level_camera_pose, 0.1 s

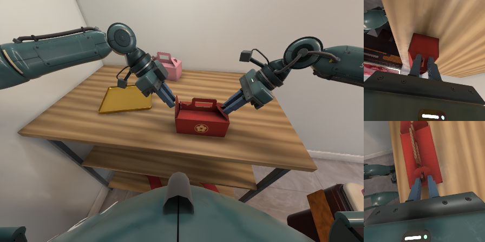R 148 279 329, -57 82 8, 13 -1 99, 18. L -34 269 351, 55 84 -7, 13 0 99, 18. Base. Head -1 46. Camera 1178, 0 72 69, 100 0 0
R537570332443582508513499599018 L492567338555584493513500599018 B500500500 E500500

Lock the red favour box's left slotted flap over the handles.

R537571332444582508513499599018 L496567337556582493513500599018
